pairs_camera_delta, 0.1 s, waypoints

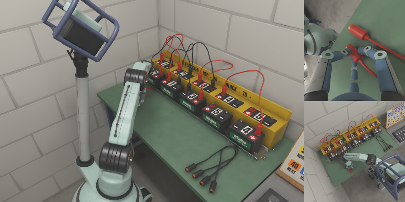R -119 19 1489, -35 93 14, 56 8 82, 21, tips 0 -17 145, 17 8 145, -17 9 146. Base. Camera 949, -5 -79 -61

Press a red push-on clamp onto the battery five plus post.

position x=+32 y=+1 z=-61 rotation rx=+11.5 ry=+7.8 rz=-7.6 grip=-15 thumb thumb_x=+0 thumb_y=+12 thumb_z=-6 index index_x=-21 index_y=-9 index_z=-12 middle middle_x=+22 middle_y=-12 middle_z=-13 | base forward=+0 left=+0 turn_left=+0.0
